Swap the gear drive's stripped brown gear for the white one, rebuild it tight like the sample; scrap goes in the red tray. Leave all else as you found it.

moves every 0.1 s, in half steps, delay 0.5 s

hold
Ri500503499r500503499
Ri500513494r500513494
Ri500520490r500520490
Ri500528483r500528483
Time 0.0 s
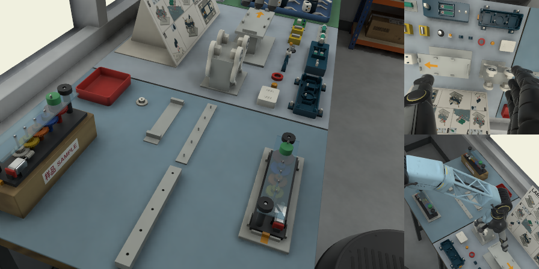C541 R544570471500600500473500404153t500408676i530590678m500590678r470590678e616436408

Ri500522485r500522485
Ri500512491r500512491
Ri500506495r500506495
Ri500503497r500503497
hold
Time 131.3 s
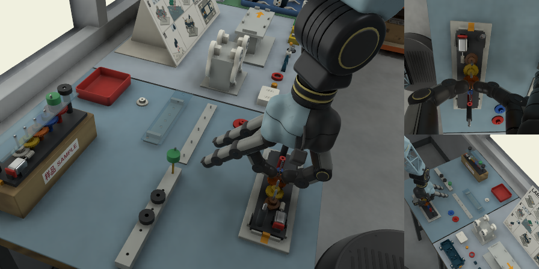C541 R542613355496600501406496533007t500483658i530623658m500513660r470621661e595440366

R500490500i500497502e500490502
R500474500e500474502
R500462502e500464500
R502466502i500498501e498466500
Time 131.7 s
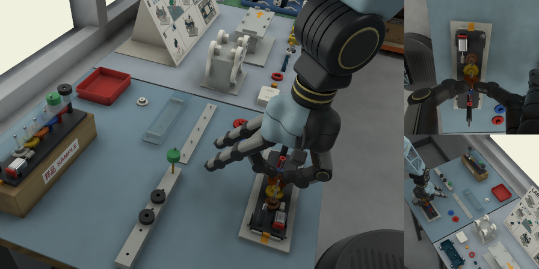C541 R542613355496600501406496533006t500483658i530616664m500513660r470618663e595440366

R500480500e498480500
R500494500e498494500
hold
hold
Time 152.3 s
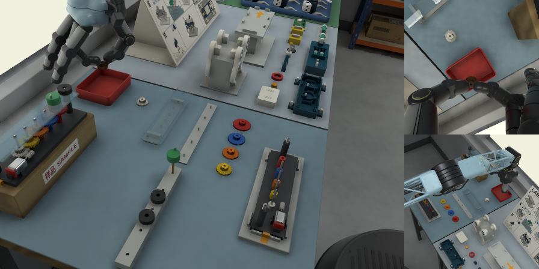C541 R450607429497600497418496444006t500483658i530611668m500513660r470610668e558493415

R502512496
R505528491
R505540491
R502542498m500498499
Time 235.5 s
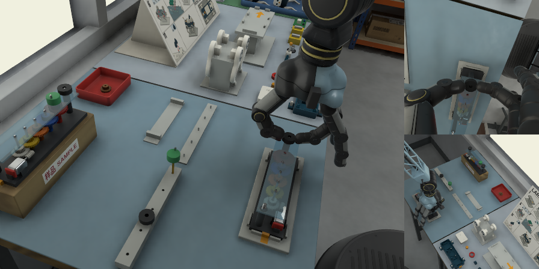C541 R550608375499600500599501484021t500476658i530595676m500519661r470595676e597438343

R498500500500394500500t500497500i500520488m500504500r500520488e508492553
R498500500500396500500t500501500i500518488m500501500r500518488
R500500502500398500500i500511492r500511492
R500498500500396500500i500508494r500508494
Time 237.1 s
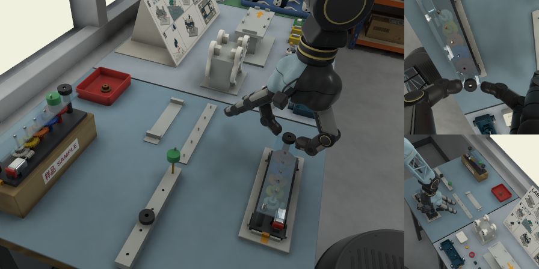C541 R549608375500600500421500562033t500471658i530623659m500527660r470623658e601435374

Rt500497500m500495500
Rt500500499i500502498m500498499r500502498
Rt500504498i500499501m500495497r500499500
Rt500507497i500495504m500492495r500495504
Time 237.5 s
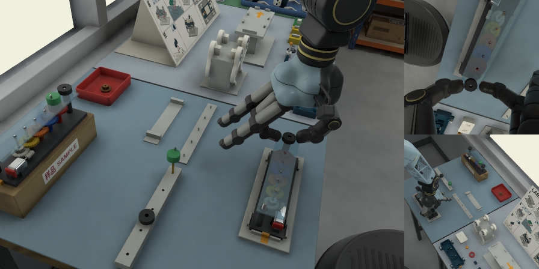C541 R549608375501600501400501491026t500474658i530622659m500523660r470623659e603437383

Rt500507497i500492506m500491495r500493506
R500500500500506500500t500508497i500491507m500490495r500494505
R500498500500540500500i500492506m500490496r500495503
R500498502500578500500i500492505r500495503
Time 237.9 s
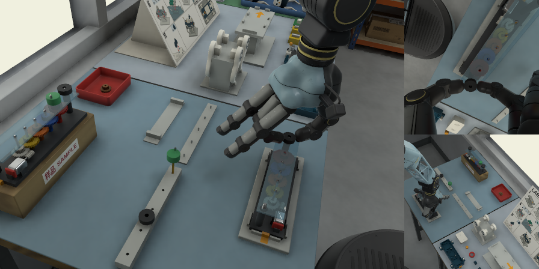C541 R549608374501600500402501481023t500474658i530622659m500520660r470622659e603437385

R500500500500598500500m500489496
R500500502500604500500i500495503
R500500502500604500500i500493504r500504497
R502500500500604502500
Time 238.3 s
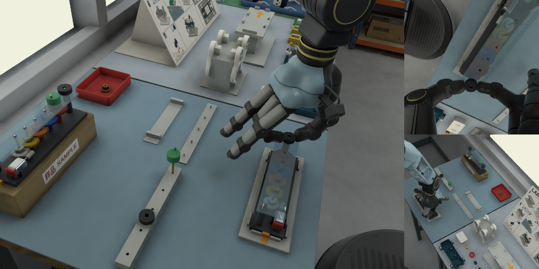C541 R549608375501600500401501483019t500477657i530615665m500519659r470614666e603437385

R502500500500604502500
R502500500500604500500i500497501m500489495e496498462
R502500500500604500500
R502500502500604500500i500497501
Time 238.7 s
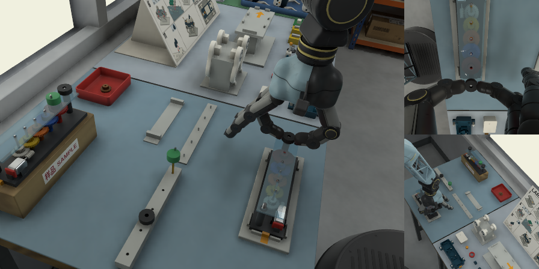C541 R549608375501600499412501547019t500477657i530606671m500519660r470603673e602436377

R502500500500604500500i500496502
R502500500500602500500
R502500500500602500500
R502500498500604500500
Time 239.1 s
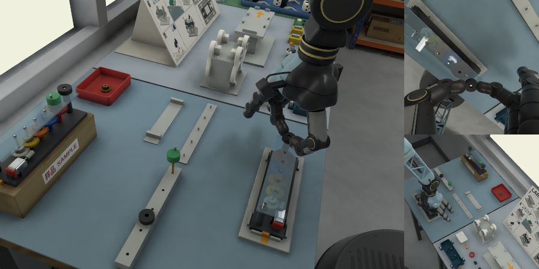C541 R549608375500600499470501595019t500477657i530600674m500519660r470602674e601435368

R502500498500604498500
R500500498500602498500e493506454
R500500498502602500500
R502500500502600500500t500505498m500491496r500506497
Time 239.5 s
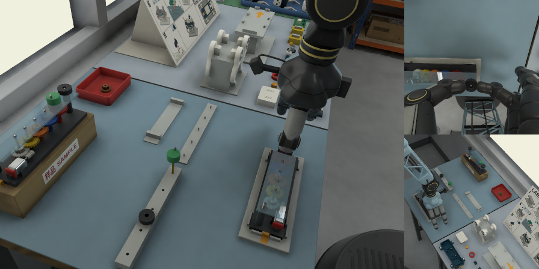C541 R550608375500600499545501589019t500477657i530596676m500519660r470602674e599435359

R500500498500568500500t500502499m500496498r500502499
R500500500500528500500t500499500m500500501r500499500
Rm500501500
R500500500500494500500t500499500r500498501
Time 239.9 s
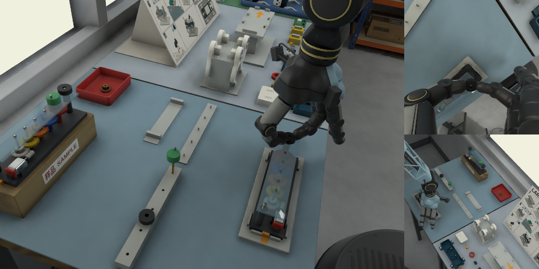C541 R550608375500600499594500533019t500477657i530595676m500519660r470602674e598437350

R500500500500462500500m500501499
R500500502500422500500t500497500i500505497m500504500r500505498
R500500502502402500500t500493501i500512493m500507500r500508495
R500500502500398500500i500517490m500507500r500513491
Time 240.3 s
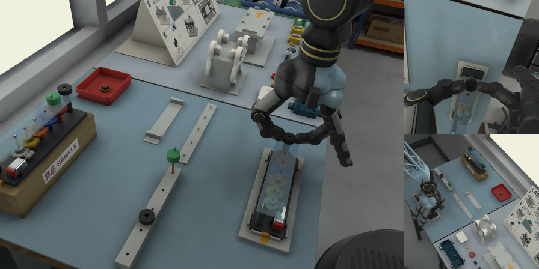C541 R550608375500600500599500483020t500476658i530595676m500519660r470604673e597438343

R500500500500398500500t500496500i500516490m500504500r500508495
R498498502500398500500t500500499i500514491m500501500r500513490e508492553
R498500502500398500500i500511492
R498500502500398500500t500501500i500509493r500509493
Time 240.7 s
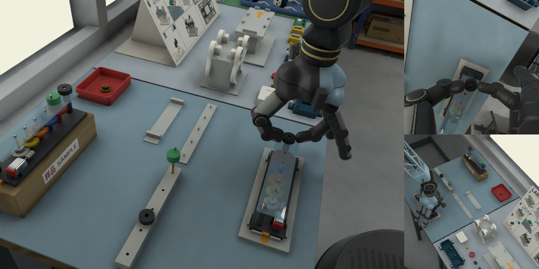C541 R550608375500600500599500511024t500474658i530596676m500521660r470604673e598437346

R500500500500398500500i500506495r500506495
R500498500500398500500
R500500500498400500500
R498500500498400500500i500501499
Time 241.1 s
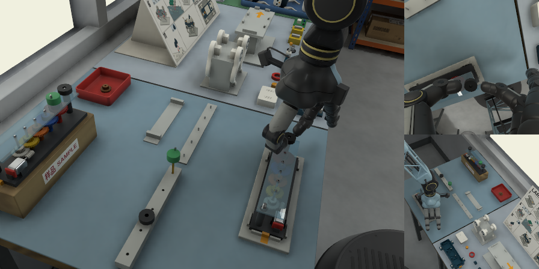C541 R550608375500600500564500577035t500469658i530615665m500528660r470615665e599436356

R498500500500398500500
R498498500500398500500
R500500500500400500500
R500500500500400500500t500501500m500498500
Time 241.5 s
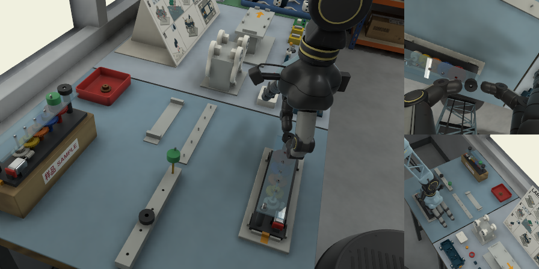C541 R550608375500600500493500600034t500470658i530624658m500527660r470624658e600435365

R500500498500400498500t500505500m500495500
R500500498500404498500t500508500m500495500e507508548
R500500500500436500500t500509500m500495500
Rt500499500m500495500
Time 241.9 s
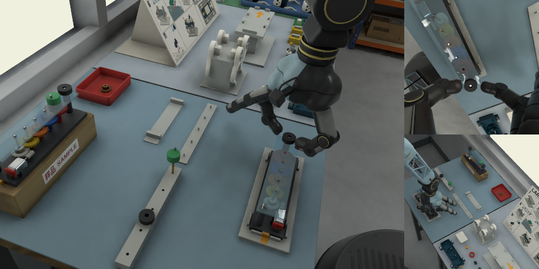C541 R549608375500600500426500568034t500470658i530624657m500527660r470625657e601435374

Rm500499500
R500502500500502500500t500499499i500498502m500495498r500499501
Rt500504498i500493506m500493496r500495504
Rt500507497m500489494r500491507
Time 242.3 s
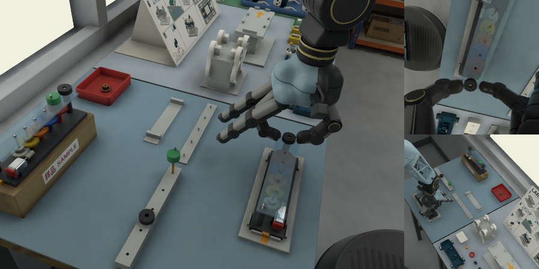C541 R549608375501600500400501500027t500474658i530625657m500524660r470625657e603436382

Rt500506497i500492506m500491495r500492506
R500498500500504500500t500507497i500492506m500489495r500492506
R500498500500538500500i500492506r500492505
R500498502500576500500i500492505r500492505
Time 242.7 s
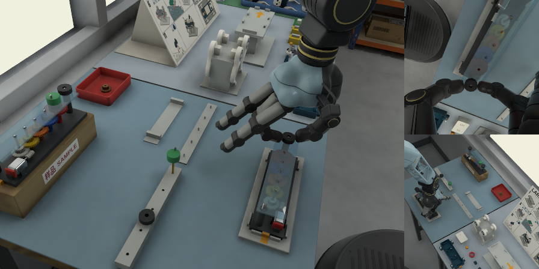C541 R549608375500600500401500490024t500474658i530624657m500521660r470624657e603437384

R500500500498598500500t500507498i500492505r500492505
R500500500498602500500i500492505r500492505
R500500502500602500500t500508497i500492505m500489496r500492505
R500498502502600500500i500492504r500492504
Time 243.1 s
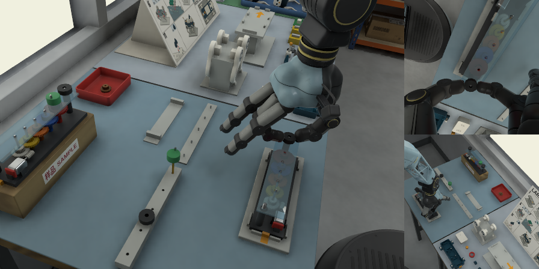C541 R549608375500600500400500491020t500476657i530615665m500519659r470615665e603437384

R502498500500600500500t500507497r500493504
R502500500500602502500
R502500500500602500500i500496501r500496502
R502500500500600500500e494500462
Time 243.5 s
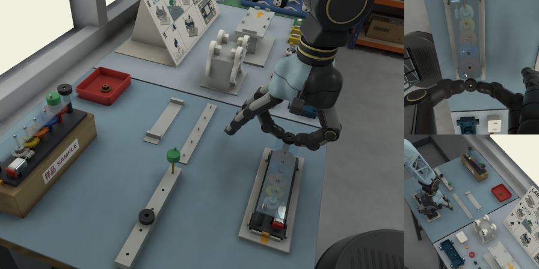C541 R549608375501600499415501553019t500476657i530606671m500519659r470605671e602436377

R500500500500600500500
R502500500502600500500
R502500498502602500500
R502500498500602500500
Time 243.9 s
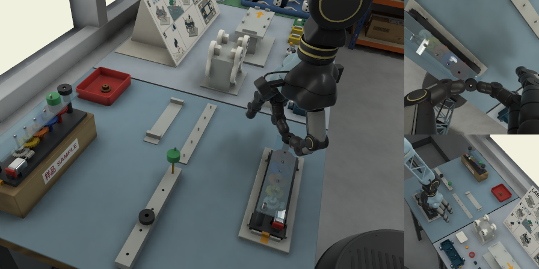C541 R549608375500600499474501597019t500477658i530598675m500519660r470597676e601435367

R502500500500600500500
R500500500500600500500e494506458
R500500498500600500500
R500500498500596500500t500506498m500491496
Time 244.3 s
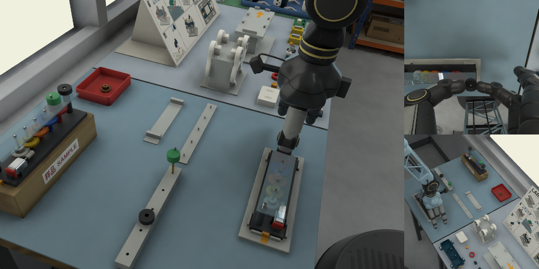C541 R550608375500600499547501588019t500477658i530594676m500519660r470594677e599435359

R500500498500566500500t500502499m500496498
R500500500500528500500t500499500m500500501
Rm500501500
R500500500502494500500t500499500
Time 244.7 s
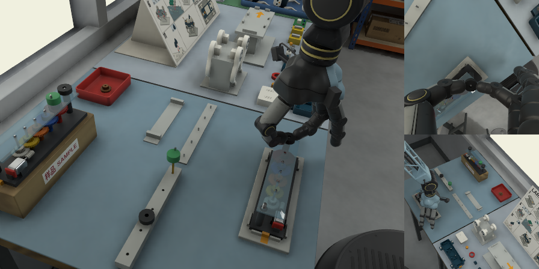C541 R550608375500600500595501532019t500477658i530594676m500519660r470594677e598436349

R500500500502458500500m500501499
R500500502500416500500t500497500i500504498m500503500r500504498
R500500504500394500500t500493500i500511495m500508499r500511494
R500500502500390500500t500493500i500519490r500517491
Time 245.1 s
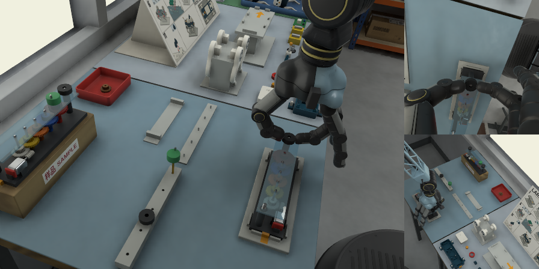C541 R550608375499600500599501483020t500476658i530594676m500519660r470594677e597438343

R500500500500390500500t500496500i500517490m500504500r500516490
R498500502500390500500t500501500i500515490r500516489e508494555
R498500502500390500500t500502500i500512491r500514490
R498498500500392500500i500509493m500499500r500510492
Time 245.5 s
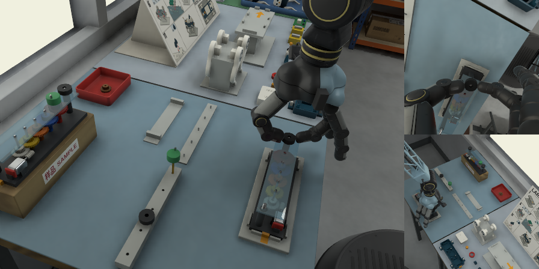C541 R550608375499600500599500514024t500474658i530595676m500522660r470595676e598437346

R500498500500392500500i500506495r500506495
R500500500500392500500
R500500500500390500500
R498500500500390500500
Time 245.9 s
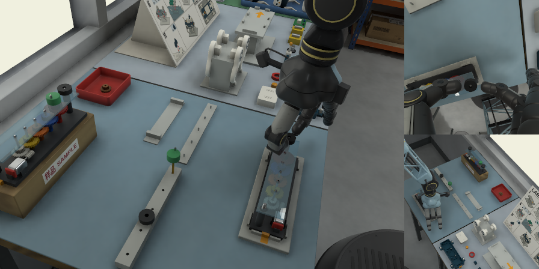C541 R550608375500600500558500582036t500469658i530614665m500528660r470613666e599436357

R498500500500392498500
R500500500500392498500e505504552
R500500498500392500500
R500500500500392500500t500501500m500499500
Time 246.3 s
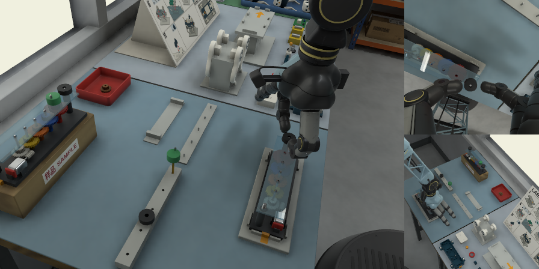C541 R549608375500600500480500598033t500471658i530624658m500527660r470624657e600435366

R500500498500392500500t500504500m500495500
R500500498500396500500t500508500
R502500500500432500500t500506500m500495500
R500500500500474498500t500503500m500495500
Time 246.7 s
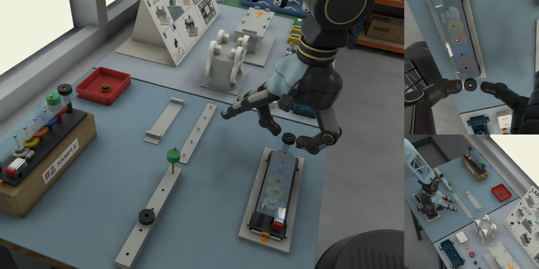C541 R549608375501600500415500552033t500471658i530624657m500527660r470625657e602436376

Rt500497500m500495500
Rt500499499m500498499
R500500500498506500500t500502498i500495504m500495497r500495504
R500500500498538500500t500506497i500493506m500492495r500493506
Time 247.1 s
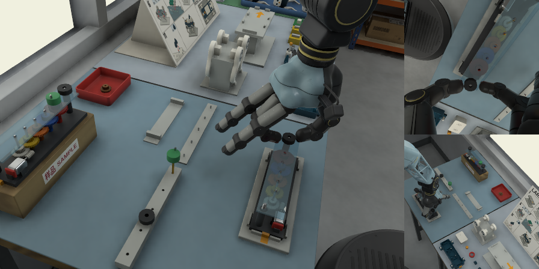C541 R549608375500600501403500476027t500474658i530624657m500524660r470625657e603437385

R500500502500574500500t500506497i500492506m500491495r500493506
R500498500500594500500t500508497i500492506m500490496r500492506
R500498500500598502500i500492506r500492506
R500498502500598502500i500492505r500492506e496494462
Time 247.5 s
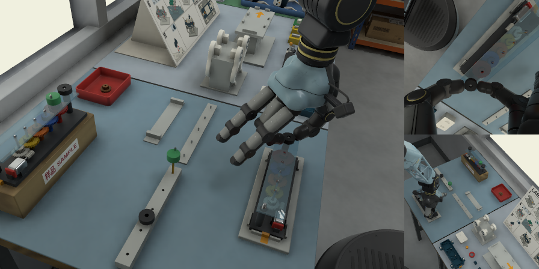C541 R549608375501600501407501464022t500475658i530624657m500520660r470625657e603437387

R502500502500598500500i500492505m500489495r500492505
R502500502500598500500t500507497i500492505r500492505
R502500502500596500500i500492505r500492505
R502500500500596500500i500492505r500492504
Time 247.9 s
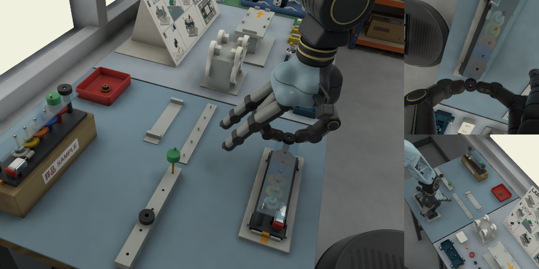C541 R549608375501600500400501509019t500476657i530616664m500518659r470617663e602436381

R500500500500596500500i500492504r500494503
R502500500500598500500
R502500500500598500500r500496502
R502500500500596500500i500498501r500496502
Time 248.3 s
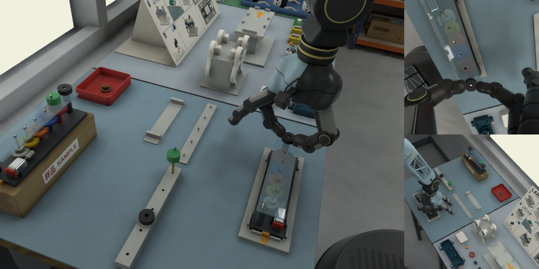C541 R549608375500600499432501573018t500477657i530606670m500518659r470607670e601435373

R500500500500592500500e496502464
R500500500500562500500
hold
R500500500502504500500
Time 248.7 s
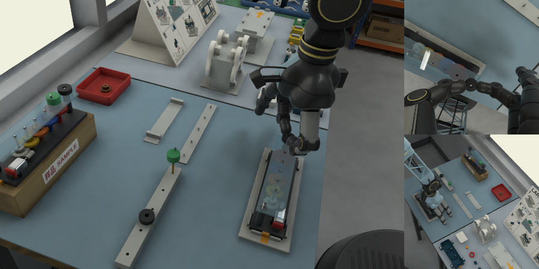C541 R549608375500600499497501600018t500477657i530597675m500519660r470599674e600435365

hold
hold
R500502500500538500500
R500502500500572500500
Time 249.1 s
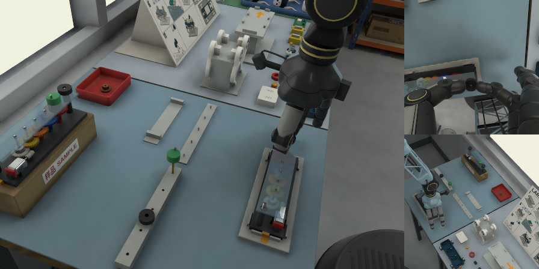C541 R550608375499600499555501583019t500477657i530595676m500519660r470596676e599435358

R502502498500556500500
R502502498500522498500
hold
R502504498500502500500
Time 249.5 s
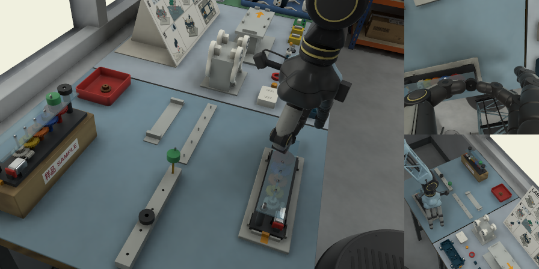C541 R550608375500600500557500582019t500477657i530595676m500519660r470596676e599435357

hold
hold
Rt500505498m500491496r500499500
Rt500502500m500497499
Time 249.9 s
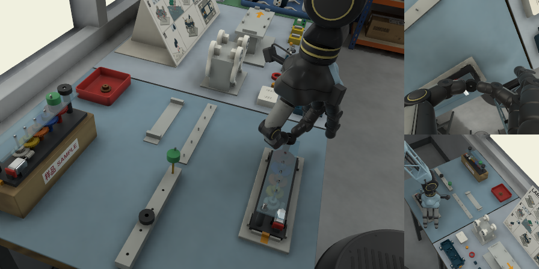C541 R550608375500600500581501558019t500477657i530595676m500519660r470595676e599436353

Rt500499500m500500501r500501500
Rm500501500r500501500
Rt500499500
Rt500498500m500501499
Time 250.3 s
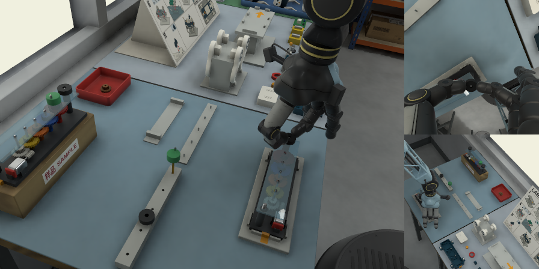C541 R549608375499600500582501557018t500477657i530595676m500519660r470595676e599436353

Rt500496500m500503500
Rt500493501i500510495m500507500r500509495
Rt500493501i500517491r500517490
Rt500497501i500522486m500504500r500517490
Rr500516489
Rt500501500i500512490r500513490
R500496500i500508493m500499500r500510492
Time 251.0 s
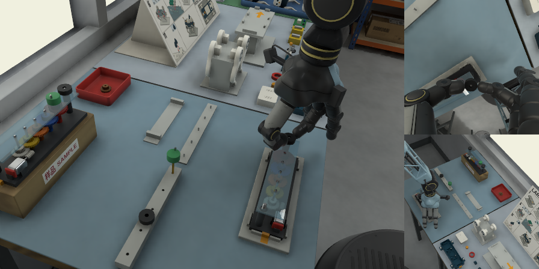C541 R550608375500600500582501558025t500474657i530595676m500522660r470596676e598436353

R500480500t500501500i500506495r500507495
R498464500500498500500
R490464497500492500500r500501499
R475476495502480500500
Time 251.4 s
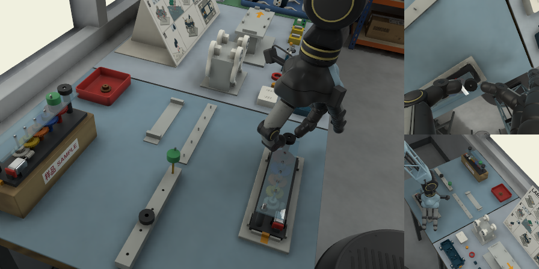C541 R550608375500600500582500558034t500470658i530617663m500527660r470616664e598436353

R448490487502456498500r500502498
R426496482502432498500
R417500481502414498500
R417500479502406500500
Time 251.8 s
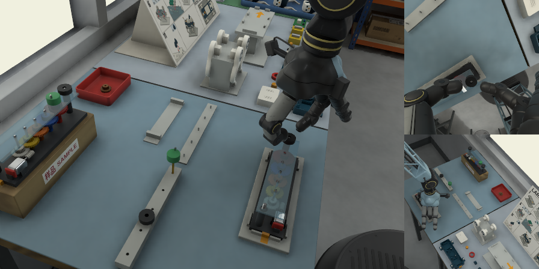C541 R549603375499600500581501559032t500471658i530624657m500526660r470624658e602434352

R423498480502404500500e469520531
R426498482500404500500e472520535
R428500483500404502500e472522535
R428500482500404502500e469522533
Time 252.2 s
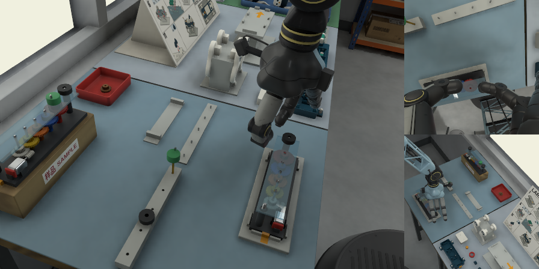C541 R538601372501600501553499585032t500471658i530624657m500526660r470623659e600435351

R425500480502404502500e468526536
R423500480502406502500e468528538
R422504482500412502500e464534536
R426506482500424502500e463536532
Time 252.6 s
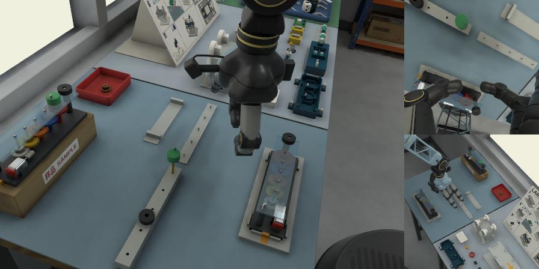C541 R521601368500600502485498599032t500471658i530624657m500526660r470623659e593440357

R444516486500446502500e466534524
R467522491498468502500e476526517
R486516497498484502500e487514507
Re496504502
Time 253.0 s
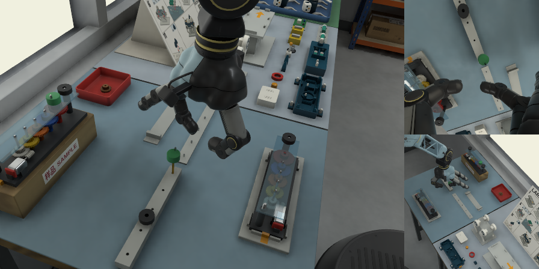C541 R505601363498600503424497565032t500471658i530624657m500526660r470623659e586445364

hold
R502500500
R500502500
R502512500
